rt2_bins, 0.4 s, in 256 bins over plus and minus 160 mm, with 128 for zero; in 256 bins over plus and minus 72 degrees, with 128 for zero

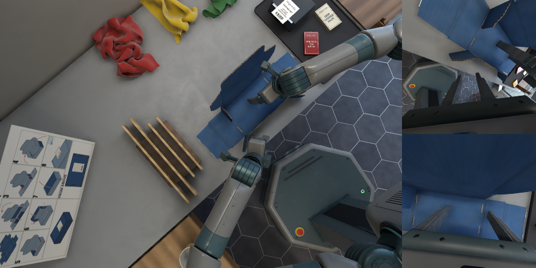R 607 119 777, 21 4 -98, 20 -98 0, 114. L 431 235 820, 11 -53 -84, 75 -52 42, 42. Base. Camera 492 464 1858, 9 -6 -99, -52 -85 0

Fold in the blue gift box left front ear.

0 128 128 128 128 128 128 26 109 153 122 131 157 179 172 128 128 128
